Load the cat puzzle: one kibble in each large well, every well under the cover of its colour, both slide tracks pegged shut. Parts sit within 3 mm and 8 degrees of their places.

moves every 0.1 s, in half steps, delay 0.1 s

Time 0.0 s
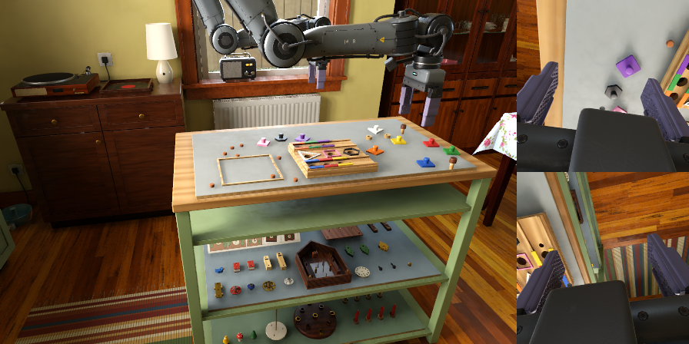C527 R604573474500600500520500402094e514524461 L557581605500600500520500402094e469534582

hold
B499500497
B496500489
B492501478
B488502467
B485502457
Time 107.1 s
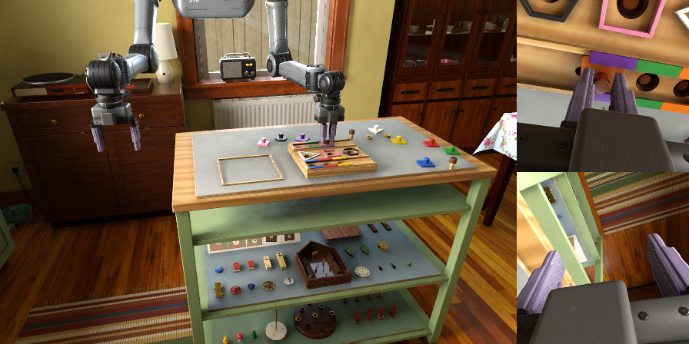C527 R398600489500600500400500492094e396550580 L560621551500600500402500480021e522565632

L425500484
L428500486
L438500487
L449500489
L462500492
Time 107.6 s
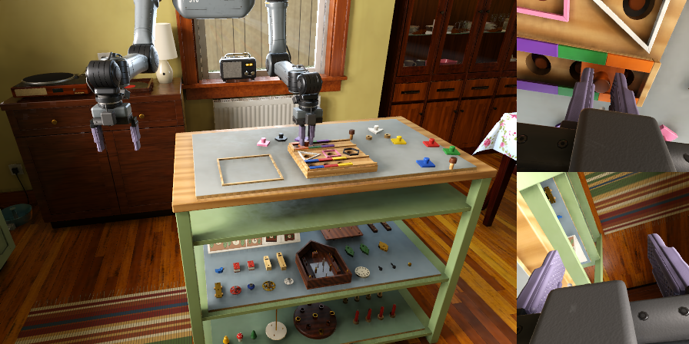C527 R398600489500600500400500492094e396550580 L541621547500600500402500480021e520566635

L474500495
L488500498
L496500499
hold
hold
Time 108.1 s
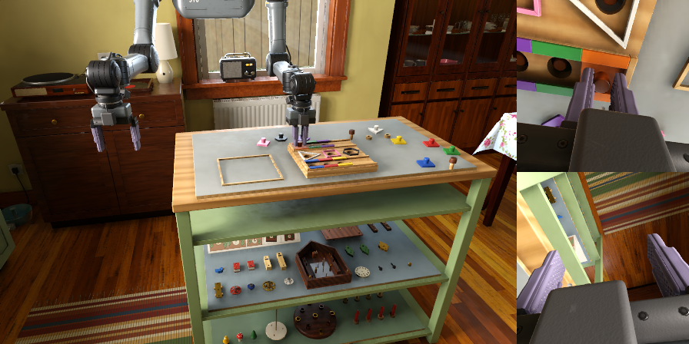C527 R398600489500600500400500492094e396550580 L536621546500600500402500480021e520566635

hold
L500500500500500500505
hold
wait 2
L497488503
L490464509500504500500
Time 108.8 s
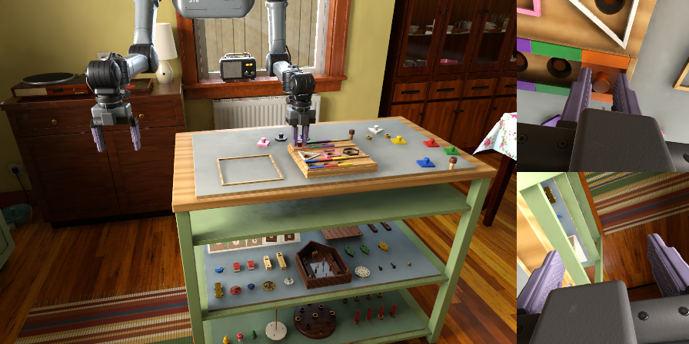C527 R398600489500600500400500492094e396550580 L536621546500600500402500481026e520566635

L469458525500508500503
L437470547500514500500
L416486564500516500500
L410496569500516500500
L413504566499516502500
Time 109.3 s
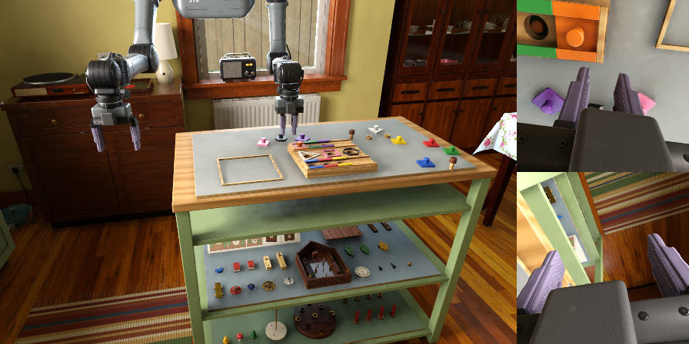C527 R398600489500600500400500492094e396550580 L524613555501600500401501490029e520565646

L416514564501516503500
L431524553502514501500
L458532531500512500500
L482526514
L492512503
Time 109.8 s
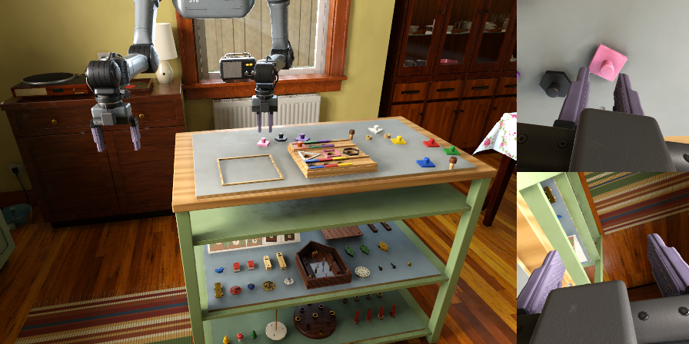C527 R398600489500600500400500492094e396550580 L505618570501600500400501503029e525563658

L497504501
hold
hold
L500512500
L501526498500502500500
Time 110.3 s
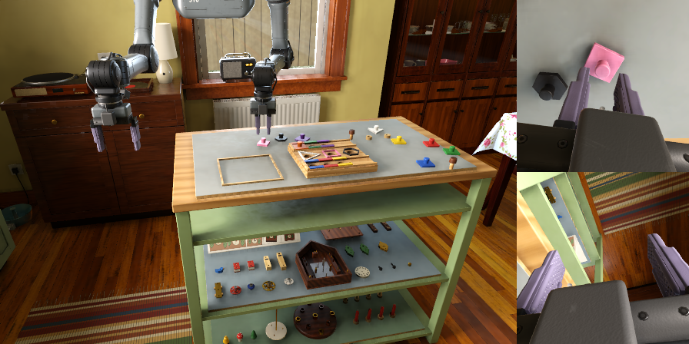C527 R398600489500600500400500492094e396550580 L504620571500600500400500504029e524563659

L501530498
L502528501
L502524501
L500518500
hold
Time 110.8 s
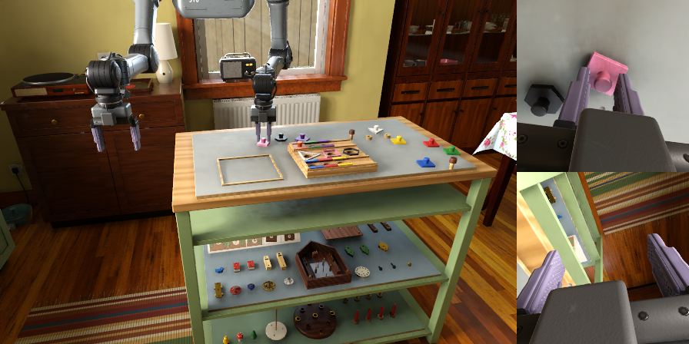C527 R398600489500600500400500492094e396550580 L504627571500600500400500505029e523563659

L500502500
L500500500500500500485
hold
hold
hold
hold
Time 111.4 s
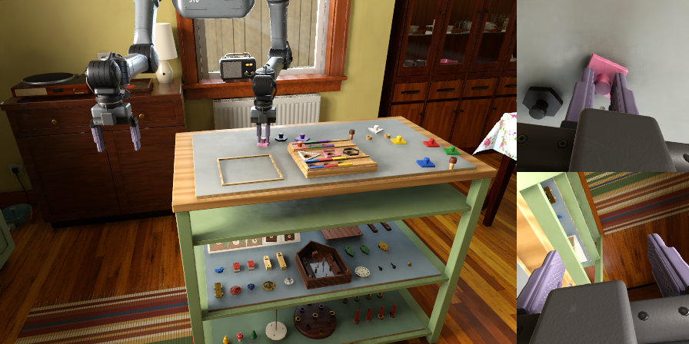C527 R398600489500600500400500492094e396550580 L504628571500600500400500505018e522563659

hold
hold
L500500500500500500496
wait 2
L500476500
L503452499500498500500
L517434489498492499500
L534428477499486497500
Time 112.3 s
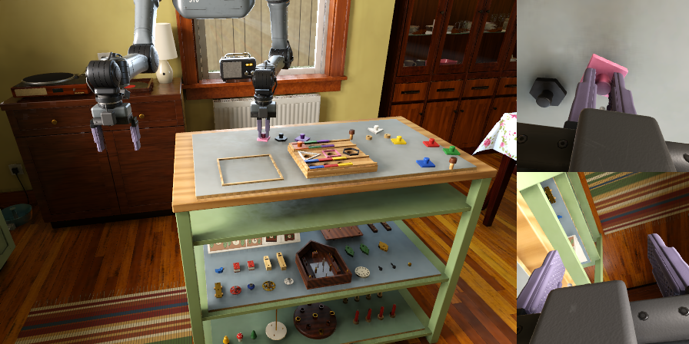C527 R398600489500600500400500492094e396550580 L504621570500600500400500504017e523563659

L557446462497484497500e511506470
L575470449497482497500
L583488446497480497500
L584496442495480496500
L586500443495482496500
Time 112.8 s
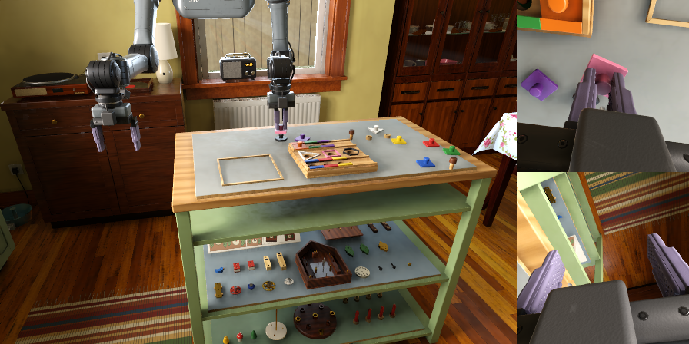C527 R398600489500600500400500492094e396550580 L523610558503600497401502487017e524564651

L585500444495482496500
L583500444496480494500
L585500444498480495500
L588500443497482497500
L583502444495482496500
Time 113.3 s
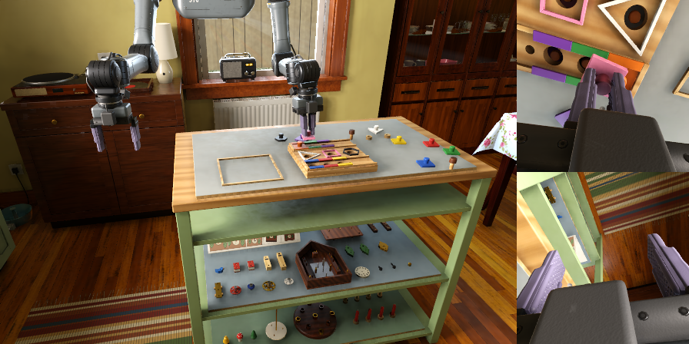C527 R398600489500600500400500492094e396550580 L546611543507600495405505469017e526565636

L577510448495482496500
L571520454497482497500
L545530470497488497500
L518532487
L502522501
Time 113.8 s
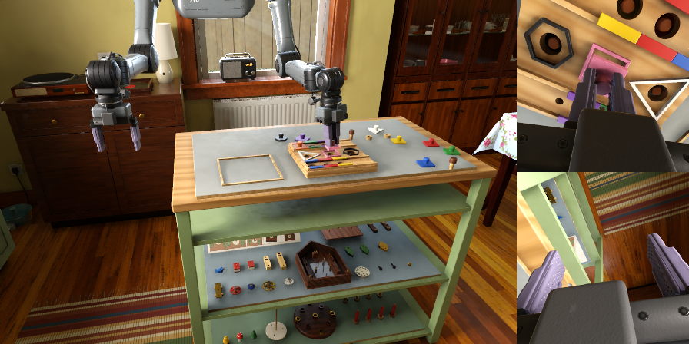C527 R398600489500600500400500492094e396550580 L563616531510599493411506456017e529563621

hold
L500500500500498500500
hold
L498500499500500500500
hold
hold
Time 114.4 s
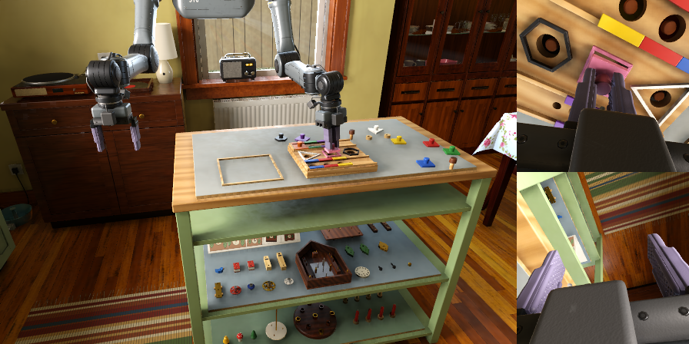C527 R398600489500600500400500492094e396550580 L563618531511599493411506455017e529563621

L500506500
L500512500
L497510503
L494504504
L497506503502500505500
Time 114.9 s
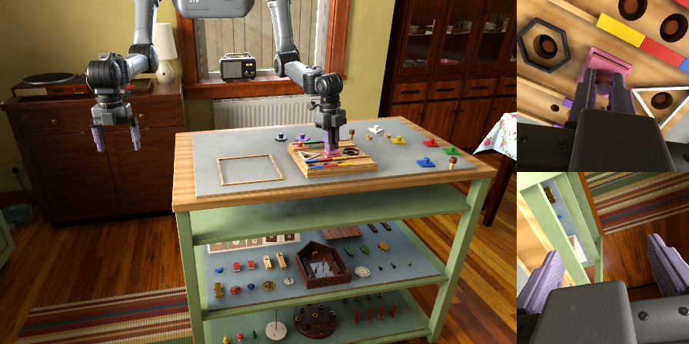C527 R398600489500600500400500492094e396550580 L563619532511599493411506455017e529563621

L500508500507500509500
L503508497510500514500
L503506497510500514500
L501502498507500509500
L500500500
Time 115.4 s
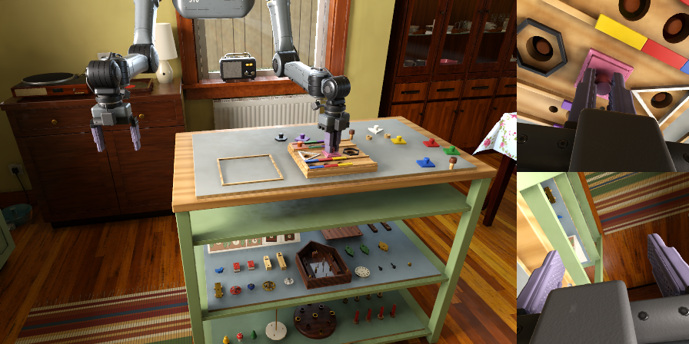C527 R398600489500600500400500492094e396550580 L563621531501600500410500456017e527562615

hold
hold
L500500500500500500510
hold
hold
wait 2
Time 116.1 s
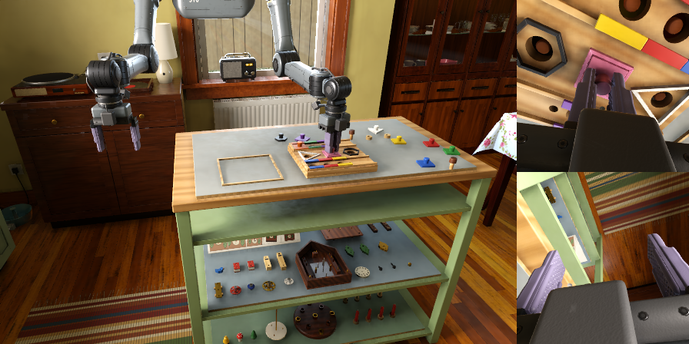C527 R398600489500600500400500492094e396550580 L563621532500600500410500456017e527562614

hold
L502496501
L503476503
L509458510
L531460537500504500500
